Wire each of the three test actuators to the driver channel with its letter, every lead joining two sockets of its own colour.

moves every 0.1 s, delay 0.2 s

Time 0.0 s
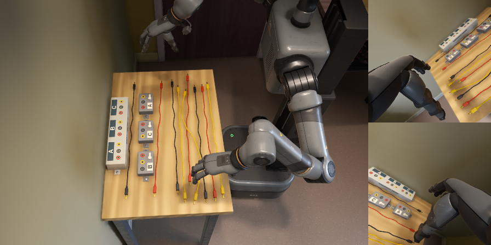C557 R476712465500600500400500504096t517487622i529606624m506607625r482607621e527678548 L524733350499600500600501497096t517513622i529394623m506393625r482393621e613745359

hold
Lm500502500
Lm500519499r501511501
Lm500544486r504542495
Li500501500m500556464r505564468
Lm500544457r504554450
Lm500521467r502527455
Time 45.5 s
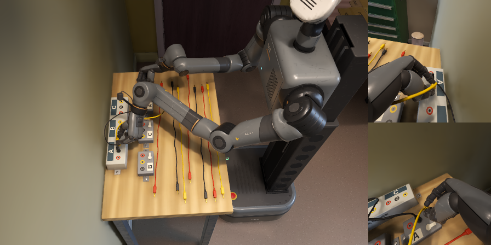C557 R454780471470573438423520561000t516536623i524557624m506545564r486543557e572767505 L436773402432572490463478590000t512465623i524445624m506455563r486457556e537746389

L501505500t505490498i499507498
L500505500t505491498
Lt505489497i499508497
Lt504486496i499511496
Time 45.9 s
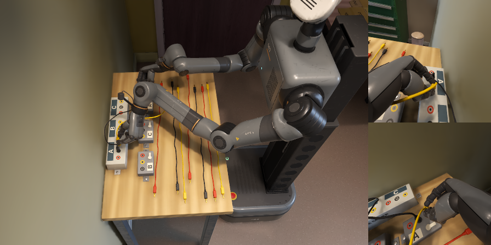C557 R455780471470573438423520561000t516536623i524557624m506545564r486543557e572767505 L437773403431572490463478590000t513465624i524445625m506455563r486457556e537746389

Lt504485495i499512495
Lt505483495i499513495
Lt505482494i499515493
L500501499
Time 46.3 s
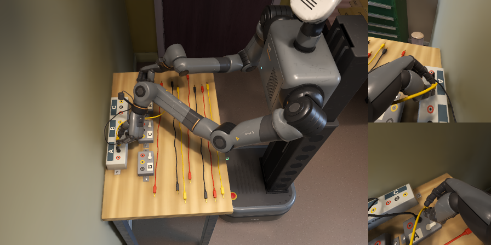C557 R455780471470573438423520561000t516536623i524557624m506545564r486543557e572767505 L437773403431572490463478590000t513465624i524445625m506455563r486457556e537746389

L500499500
L499498501t506484495i499512495
Rt501506498i499494498 L500499503t505489497i499508497e497498496
L501502502t505491498i499506498e498499496
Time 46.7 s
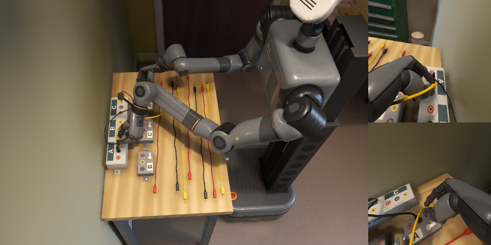C557 R454780471470573438423520561000t516536623i524557624m506545564r486543557e572767505 L437773403432572490463478590000t512465623i524445624m506455563r486457556e537746390

L500505501m500500501r500500501
hold
hold
Lt504489497i499509497
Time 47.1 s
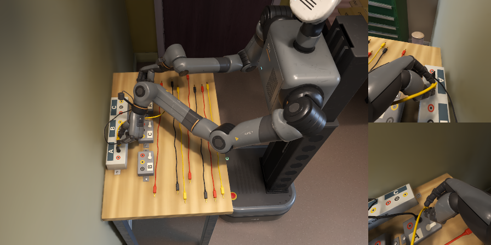C557 R454780471470573438423520561000t516536623i524557624m506545564r486543557e572767505 L437774403431572490463478590000t513465624i524444625m506455564r486457557e537746389

Lt504487497i499511496
L500502499501501500500t505484495i499514494
L499504495500504500500t506476491i498522489
L498506491500508500500t507469486i498528484
